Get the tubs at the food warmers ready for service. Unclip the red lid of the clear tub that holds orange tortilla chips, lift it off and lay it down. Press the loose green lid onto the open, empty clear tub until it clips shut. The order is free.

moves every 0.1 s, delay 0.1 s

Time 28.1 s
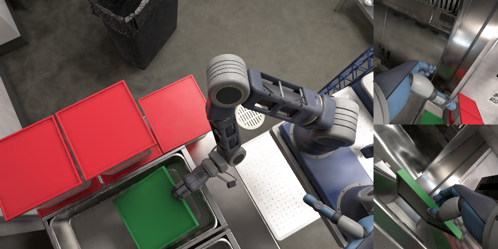C576 R492762259436560452452420464008t511528603i517549604m503549604r490548602e522681324 L542630242408524531534507594080t513510603i518411604m503411605r489410602e672641271

R500516500508500489500
R500515499507500489500t503536481i499483492r500495498
R500514500507500490500
R501511500506500491500t505540478i499481491m501487495
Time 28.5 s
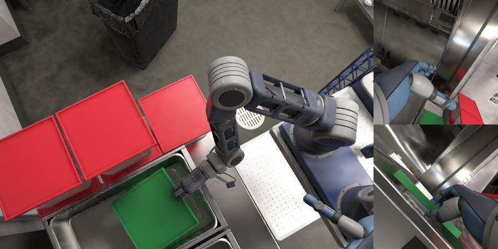C576 R492770259446573459442432456011t510525604i518547604m503551605r490548602e523679321 L542630242408524531534507594080t513510603i518411604m503411605r489410602e672641271

R501508499505500494500t504526488i498485493m501489496 L502499501
R501504499503500497500t502506498i499494498m501497499r501498499
Rt501495501i501501500m500502500r500501500
R501500501500500499500t501493501i502503500m500504500r500503500
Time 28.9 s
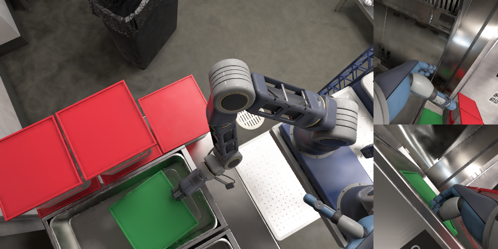C576 R492774259452580465436441451003t509533602i515548605m503550605r489548602e524677319 L542630242408524531534507594080t513510603i518411604m503411605r489410602e672641271

Rt500492501i502505500m500506501r500505500
Rt502489502i501509500m500510501r500507499
Ri501510500m500506500r500508500
Rt503495501i500507500
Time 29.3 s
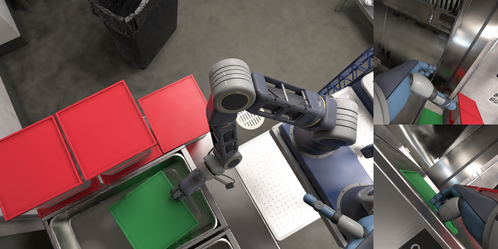C576 R492775259453581465435441451017t509525603i518553605m503556605r490553602e524677319 L542630242408524531534507594080t513510603i518411604m503411605r489410602e672641271

Ri500502500m501500500
hold
R501497500t501498500i499500500m500501500r500502500
R502491501m500501500
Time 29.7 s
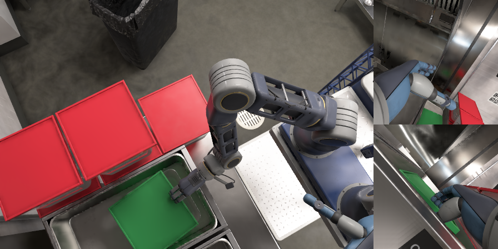C576 R492774259453581465435441451026t512520604i518559605m504559605r489559602e524677319 L542630242408524531534507594080t513510603i518411604m503411605r489410602e672641271

R503484501t500497500i500502500m500503500r500503500
R503481501m500502500
R501481500500499499500t500495500i500505500m500505500r500504500
R495480498503499494500
